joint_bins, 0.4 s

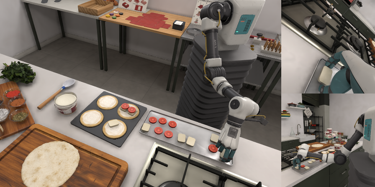R joints 29 0 72 -23 -71 39, 589 -292 22, 0 0 -100, 80 -60 0, 54, tips 15 12 124, 24 81 126, 7 81 125, -10 40 66, -21 39 60. Torso joints 449. Base. Camera 977 -815 758, -74 21 -64, 22 97 6

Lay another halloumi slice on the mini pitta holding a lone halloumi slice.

128 128 128 128 128 128 143 128 128 128 128 128 128 128 128 128 128 128 128 128 128 128 128 128 128 128
